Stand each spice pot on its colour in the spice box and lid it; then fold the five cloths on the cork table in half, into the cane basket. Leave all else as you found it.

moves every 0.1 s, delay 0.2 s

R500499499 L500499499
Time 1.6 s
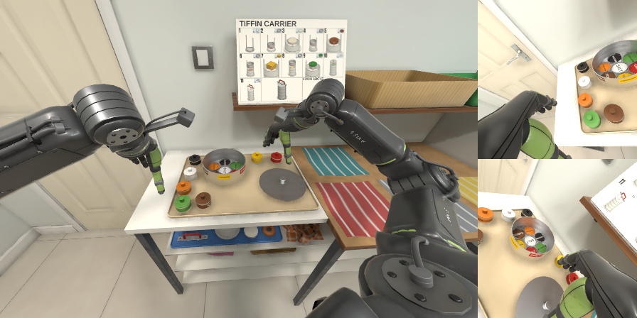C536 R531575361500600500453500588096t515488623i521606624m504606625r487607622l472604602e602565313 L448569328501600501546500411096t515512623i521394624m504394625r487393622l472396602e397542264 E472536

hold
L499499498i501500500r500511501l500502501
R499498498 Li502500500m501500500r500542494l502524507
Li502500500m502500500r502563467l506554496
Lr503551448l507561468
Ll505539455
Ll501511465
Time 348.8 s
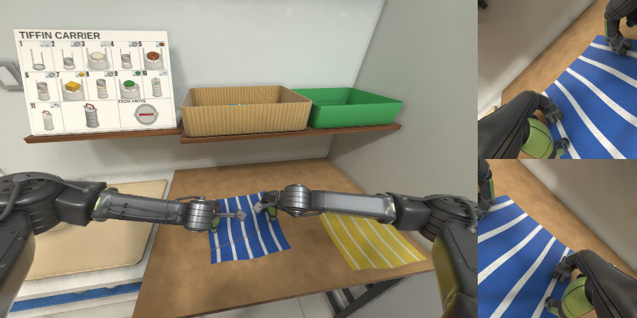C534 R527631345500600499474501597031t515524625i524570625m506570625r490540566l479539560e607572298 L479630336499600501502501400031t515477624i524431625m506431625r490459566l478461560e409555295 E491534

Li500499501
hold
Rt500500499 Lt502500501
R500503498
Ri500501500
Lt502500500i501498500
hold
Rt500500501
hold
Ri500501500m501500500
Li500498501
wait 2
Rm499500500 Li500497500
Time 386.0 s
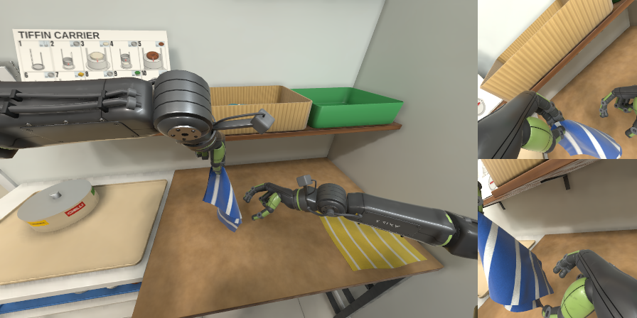C534 R509603330421557478473500596056t515511624i523582625m506582626r490540566l478539559e620571280 L487562327500600507500507400000t517456622i523443625m506446624r490457556l478458551e411519284 E491534

hold
hold
hold
hold
hold
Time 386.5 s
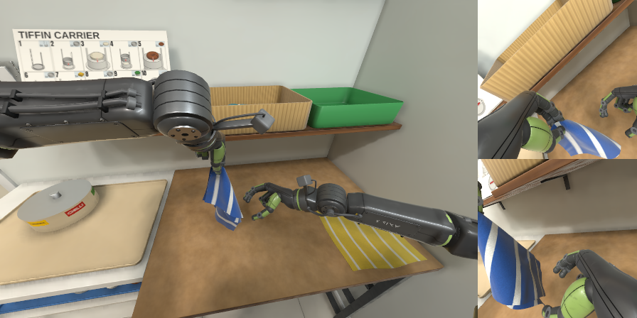C534 R509603330421557478473500596056t515511624i523582625m506582626r490540566l478539560e620571280 L487562327500600507500507400000t517456622i523443625m506446624r490457556l478458551e411519284 E491534

hold
hold
hold
hold
hold
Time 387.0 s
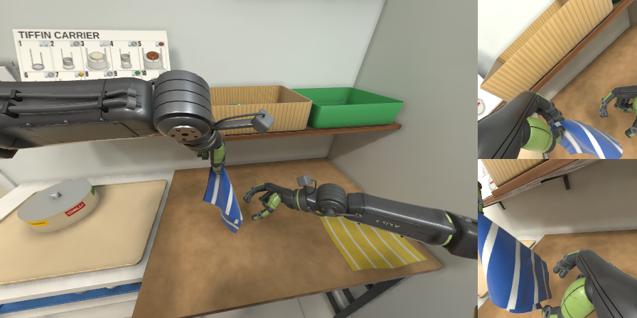C534 R509603330421557478473500596056t515511624i523582625m506582626r490540566l478539560e620571280 L487562327500600507500507400000t517456622i523443625m506446624r490457556l478458551e411519284 E491534

hold
hold
hold
hold
hold
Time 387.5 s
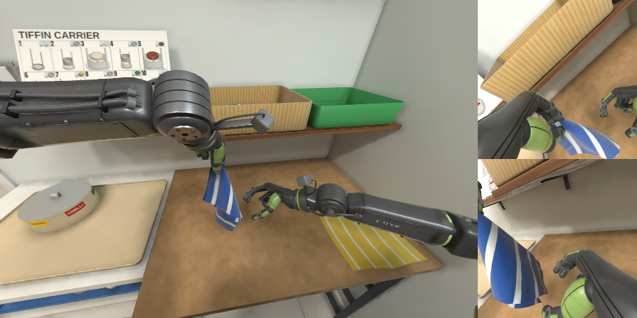C534 R509603330421557478473500596056t515511624i523582625m506582626r490540566l478539560e620571280 L487562327500600507500507400000t517456622i523443625m506446624r490457556l478458551e411519284 E491534

hold
hold
hold
hold
hold
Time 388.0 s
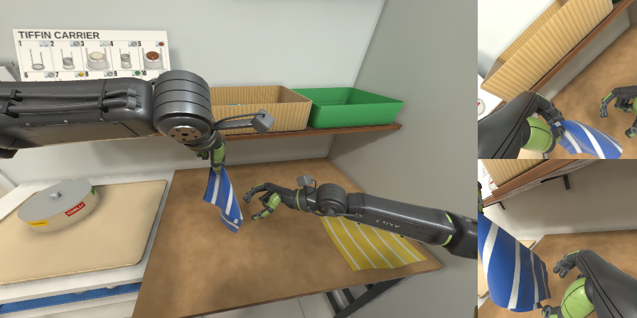C534 R509603330421557478473500596056t515511624i523582625m506582626r490540566l478539560e620571280 L487562327500600507500507400000t517456622i523443625m506446624r490457556l478458551e411519284 E491534

hold
hold
hold
hold
hold
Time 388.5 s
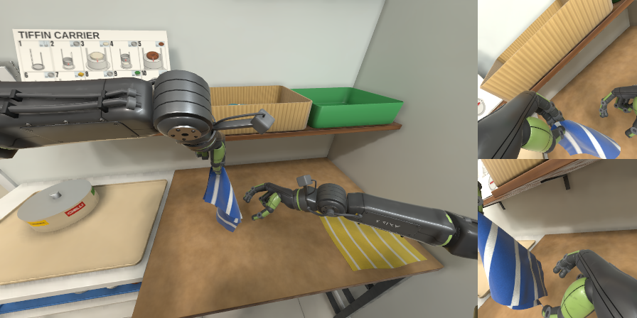C534 R509603330421557478473500596056t515511624i523582625m506582626r490540566l478539560e620571280 L487562327500600507500507400000t517456622i523443625m506446624r490457556l478458551e411519284 E491534

hold
hold
hold
hold
hold
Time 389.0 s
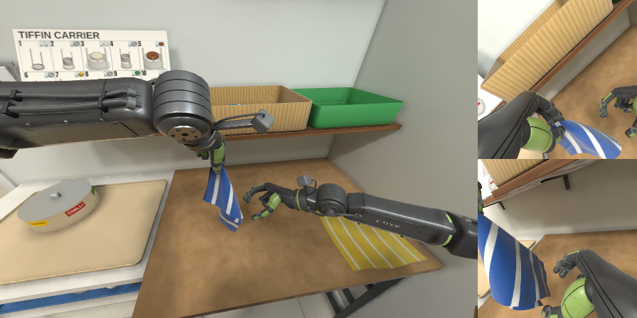C534 R509603330421557478473500596056t515511624i523582625m506582626r490540566l478539560e620571280 L487562327500600507500507400000t517456622i523443625m506446624r490457556l478458551e411519284 E491534

hold
hold
hold
hold
hold
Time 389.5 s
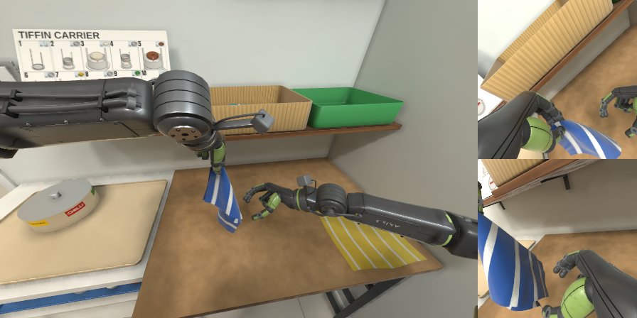C534 R509603330421557478473500596056t515511624i523582625m506582626r490540566l478539560e620571280 L487562327500600507500507400000t517456622i523443625m506446624r490457556l478458551e411519284 E491534

hold
hold
hold
hold
hold
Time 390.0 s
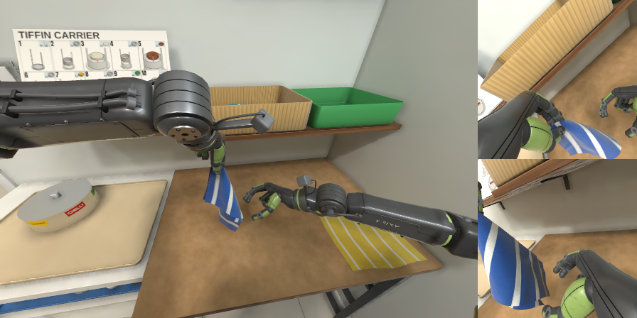C534 R509603330421557478473500596056t515511624i523582625m506582626r490540566l478539560e620571280 L487562327500600507500507400000t517456622i523443625m506446624r490457556l478458551e411519284 E491534

hold
hold
hold
hold
hold
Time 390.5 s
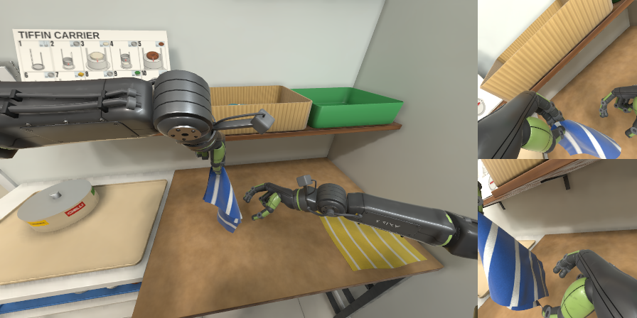C534 R509603330421557478473500596056t515511624i523582625m506582626r490540566l478539560e620571280 L487562327500600507500507400000t517456622i523443625m506446624r490457556l478458551e411519284 E491534

hold
hold
hold
hold
hold
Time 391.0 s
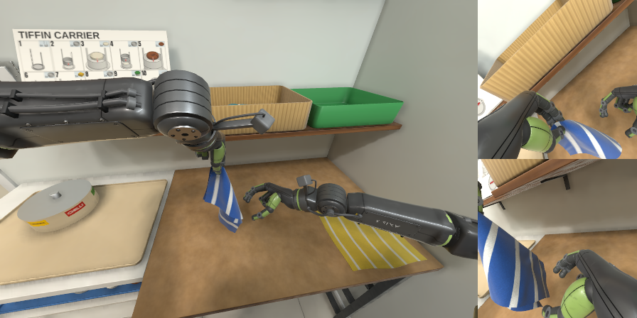C534 R509603330421557478473500596056t515511624i523582625m506582626r490540566l478539560e620571280 L487562327500600507500507400000t517456622i523443625m506446624r490457556l478458551e411519284 E491534

hold
hold
hold
hold
hold
hold
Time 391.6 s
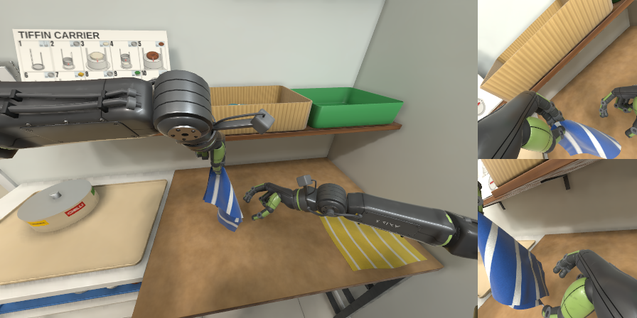C534 R509603330421557478473500596056t515511624i523582625m506582626r490540566l478539560e620571280 L487562327500600507500507400000t517456622i523443625m506446624r490457556l478458551e411519284 E491534

hold
hold
hold
hold
hold
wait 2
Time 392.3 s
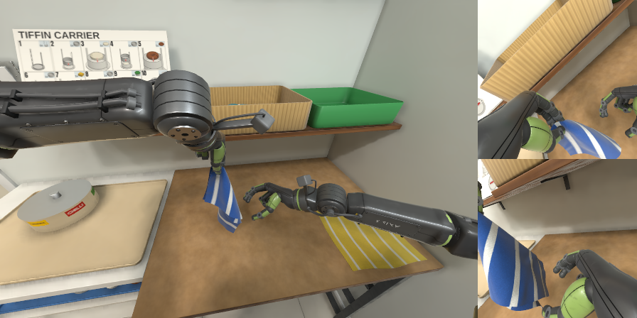C534 R509603330421557478473500596056t515511624i523582625m506582626r490540566l478539560e620571280 L487562327500600507500507400000t517456622i523443625m506446624r490457556l478458551e411519284 E491534

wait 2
R504499499500499500500
R510498500500499499500t500501500i500499500
R514497500501499499500
R515496500501498499500m500499499
R516496501501498499500t500501500 L499499498500503500500
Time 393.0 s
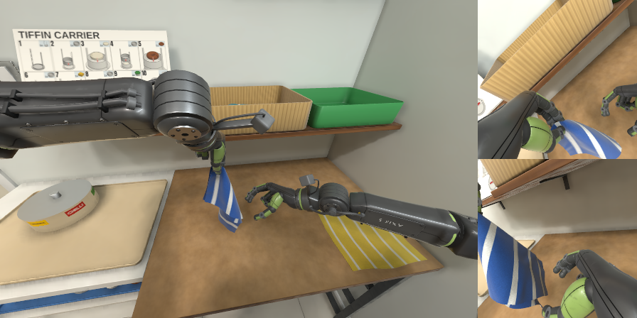C534 R512603330422558477472500596055t515511624i523582625m506582626r490540566l478539560e622569278 L487562327500600507500507400000t517456622i523443625m506446624r490457556l478458551e411519284 E491534

R517496501500498499500m500499500 L499499498500507500500
R518496501500498498500t501506500i500497500m500498500r500501499l501500499 L499499499500508500500
R518496501501498498500t500501500i501500500m500500501r500501500l501500500 L499498499500508500500
R517497500t500505500i500498500m500498500r500500499 L499498498500508500500
R515497500500499499500t500501500m500499500r500500501 L499499498500509500500
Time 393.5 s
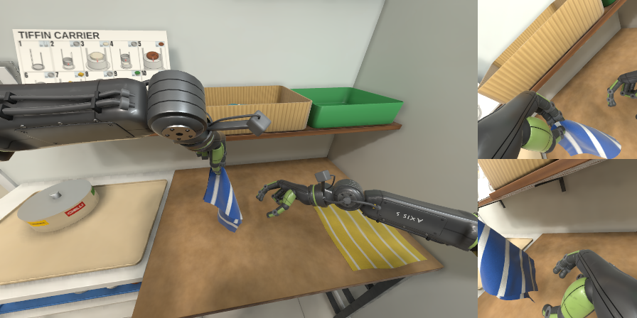C534 R522601331424560475469500595050t515515624i523580625m506580625r490540566l479539559e626566272 L487561327500600507490507401000t517456622i523443625m506446624r490457556l478458551e408521284 E491534

R513497501500498499500t500499500i500499500m500499500 L499499498500509500500
R511497501500498499500 L499499499500509500500
R507498500 L499499499500509500500
L499499498500510500500
L499498498500510500500
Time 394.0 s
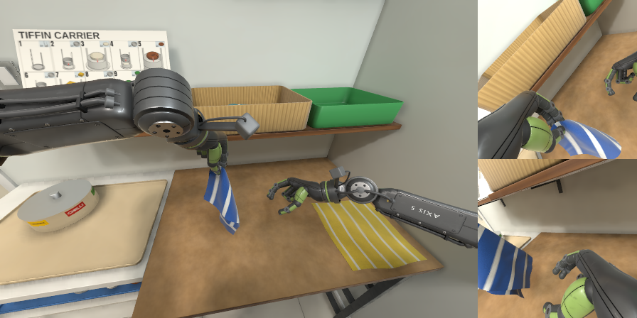C534 R530600332426561473466500594050t515515624i524579625m506579625r490540566l479539560e627565268 L487561327501600506474506404000t517456622i523443625m506446624r490457556l478458551e405524283 E491534

L499499498499510500500
L499499498499511500500
L499499499500511500500e494504498
L499499499500512500500
L499498498500512500500
